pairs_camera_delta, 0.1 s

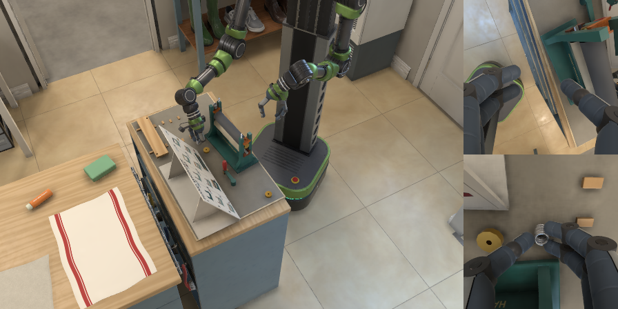R -157 -70 2177, 2 62 79, -58 -64 51, 10, tips 0 -16 146, 12 12 147, -12 10 147. L 164 -167 1977, -19 74 64, -98 -8 -20, 44, tips 0 31 146, 12 -30 147, -12 -30 146. Base. Camera 2571, -2 -62 -79

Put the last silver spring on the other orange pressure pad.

R: position x=+0 y=+0 z=-1 grip=-10 thumb thumb_x=+0 thumb_y=+6 thumb_z=-2 index index_x=+0 index_y=-3 index_z=-2 middle middle_x=+0 middle_y=-1 middle_z=-1 | L: position x=+0 y=+0 z=+0 grip=+1 thumb thumb_x=+0 thumb_y=+1 thumb_z=+0 index index_x=+0 index_y=+0 index_z=+0 middle middle_x=+0 middle_y=+0 middle_z=+0 | base forward=+0 left=+0 turn_left=+0.0
